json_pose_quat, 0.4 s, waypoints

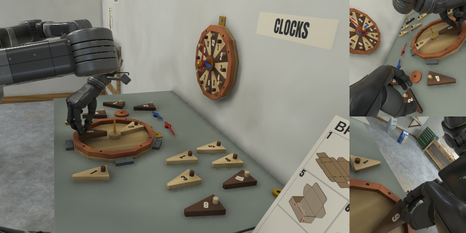R 318 -99 62, -10 -2 -100, -86 -51 9, 4, tips 16 36 124, 24 55 125, 6 55 125, -10 43 56, -22 42 51. L 416 199 122, 0 0 -100, -64 77 0, 33, tips 15 -23 125, 24 -71 125, 6 -70 125, -10 -40 66, -21 -39 59. Base. Camera 276 -943 455, 36 85 -39, 93 -36 5
{"right": {"position": [0.318, -0.099, 0.062], "rotation": [0.032, 0.867, -0.496, -0.038], "gripper": 0.004, "thumb": [0.016, 0.036, 0.124], "index": [0.024, 0.055, 0.125], "middle": [0.006, 0.055, 0.125], "ring": [-0.010, 0.043, 0.056], "little": [-0.022, 0.042, 0.051]}, "left": {"position": [0.416, 0.199, 0.122], "rotation": [0.001, 0.342, -0.940, 0.001], "gripper": 0.033, "thumb": [0.015, -0.023, 0.125], "index": [0.024, -0.071, 0.125], "middle": [0.006, -0.070, 0.125], "ring": [-0.010, -0.040, 0.066], "little": [-0.021, -0.039, 0.059]}, "base": [0.000, 0.000, 0.000]}

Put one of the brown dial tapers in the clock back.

{"right": {"position": [0.323, -0.099, 0.054], "rotation": [0.017, 0.867, -0.497, -0.013], "gripper": 0.000, "thumb": [0.016, 0.045, 0.122], "index": [0.023, 0.050, 0.124], "middle": [0.006, 0.053, 0.124]}, "left": {"position": [0.416, 0.198, 0.122], "rotation": [0.001, 0.337, -0.941, 0.000], "index": [0.024, -0.071, 0.126], "middle": [0.006, -0.071, 0.126]}, "base": [-0.001, 0.000, 0.000]}
